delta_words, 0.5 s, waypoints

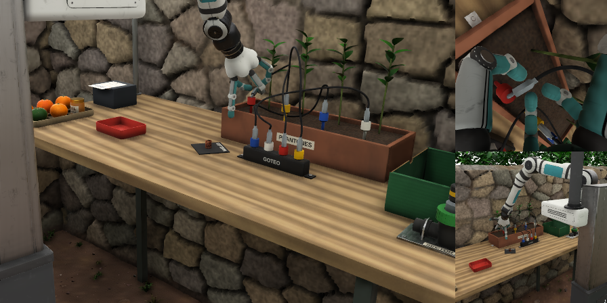R 100 322 1518, 49 78 40, 80 -22 -55, 29, tips 0 -22 133, 113 -37 129, 13 18 132, -13 18 132, -113 -37 129. Base. Camera 476, 1 33 95, 100 -4 0

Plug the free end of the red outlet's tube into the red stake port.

R right 2 down 3 away 1 tipaway 0 close 4t500504500i499500500m498497500r502497500l500500500
